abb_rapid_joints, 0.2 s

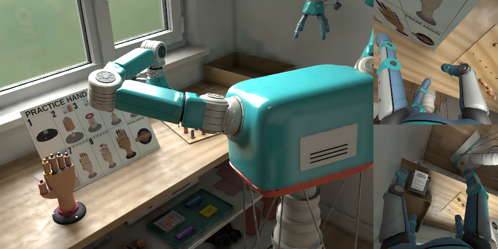R joints 130 78 -93 92 -57 105 131, 437 -324 328, 0 0 -100, 0 100 0, 126, tips 0 -73 123, 72 0 123, 0 72 123, -72 0 123. L joints 89 89 -65 120 -72 94 56, 393 343 165, 0 1 -100, 100 8 0, 33, tips 0 23 123, 94 0 110, 0 -24 123, -96 0 108. Torso joints 298. Base. Camera -936 692 797, 84 -28 -46, -35 -93 -7
T_ROB_R: MoveAbsJ [129.7,78.1,-93.2,91.8,-57.2,104.9,131.4], vmax, fine, tool0;
T_ROB_R: g_MoveTo 126.1;
T_ROB_R: Set_thumb [0.0,-72.6,123.2];
T_ROB_R: Set_index [72.4,0.0,123.3];
T_ROB_R: Set_middle [0.0,72.4,123.3];
T_ROB_R: Set_ring [-72.4,0.0,123.3];
T_ROB_L: MoveAbsJ [88.7,89.3,-65.4,119.5,-71.8,93.9,56.3], vmax, fine, tool0;
T_ROB_L: g_MoveTo 33.3;
T_ROB_L: Set_thumb [0.0,23.1,122.7];
T_ROB_L: Set_index [94.4,0.0,110.2];
T_ROB_L: Set_middle [0.0,-23.6,123.4];
T_ROB_L: Set_ring [-96.4,0.0,108.5];
Set_torso [298.1];
Set_base [0.0,0.0,0.0];

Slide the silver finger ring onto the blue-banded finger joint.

T_ROB_R: MoveAbsJ [129.6,78.1,-93.2,91.9,-57.2,104.9,131.4], vmax, fine, tool0;
T_ROB_L: MoveAbsJ [89.3,79.5,-66.0,115.7,-75.0,93.6,63.2], vmax, fine, tool0;
T_ROB_L: g_MoveTo 33.2;
T_ROB_L: Set_thumb [0.0,23.2,122.7];
T_ROB_L: Set_index [96.9,0.0,107.7];
T_ROB_L: Set_middle [0.0,-23.4,123.4];
T_ROB_L: Set_ring [-95.7,0.0,108.8];
